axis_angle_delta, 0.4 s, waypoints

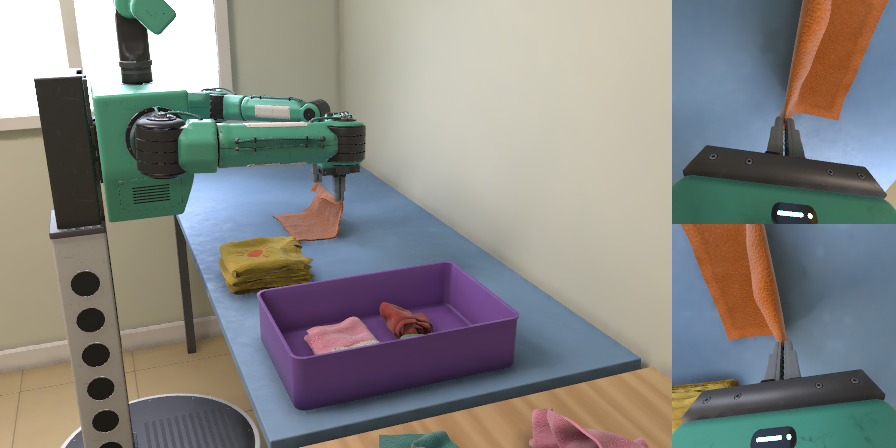R 586 95 120, -1 0 -100, 100 -1 -1, 3. L 587 301 120, 0 0 -100, -100 0 0, 4. Base. Camera -58 -1732 740, 31 89 -34, 94 -33 -2

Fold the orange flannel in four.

right position: 1.3 0.0 -1.4; rotation: -0.07 -0.38 0.92 0.6; gripper: 0.0
left position: 1.3 0.0 -1.2; rotation: 0.39 -0.92 -0.07 0.4; gripper: 0.6
base: 0.0 0.0 0.0
